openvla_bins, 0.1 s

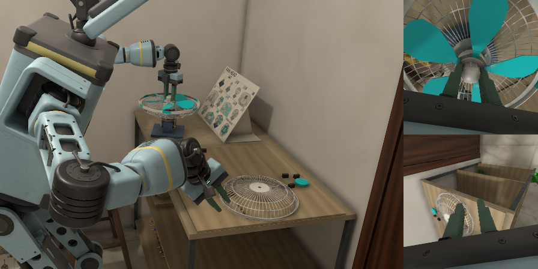R 52 182 1113, 47 66 58, -72 67 -19, 23. L -150 -175 1948, -6 92 38, 83 26 -49, 29. Base. Camera 754, 7 -93 -37

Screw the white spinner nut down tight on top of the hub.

128 128 128 128 128 128 54 128 128 128 128 128 128 94 128 128 128
